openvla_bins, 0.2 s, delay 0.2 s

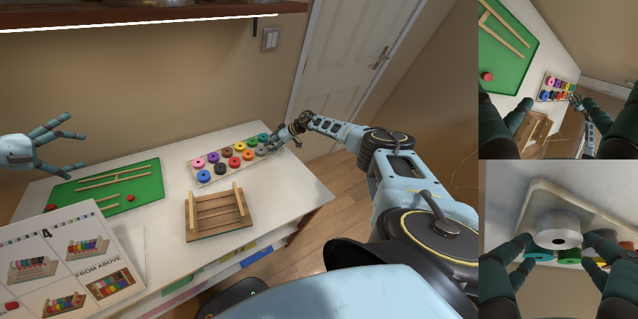R 164 -88 817, -54 31 78, -49 64 -59, 63, tips 18 -39 131, 19 40 131, -19 40 131, -19 -40 131. L -474 -29 462, 40 -13 91, 26 -93 -25, 112, tips 19 92 116, 19 -93 115, -19 -42 131, -19 41 132. Base. Camera 1362, 0 -68 -74

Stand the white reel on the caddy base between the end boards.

128 128 128 128 128 128 93 128 130 128 128 124 128 128 124 128 128 132 128 157 127 133 114 129 106 255 128 128 128 128 127 127 128 128 128 128 128 128 128 128 128
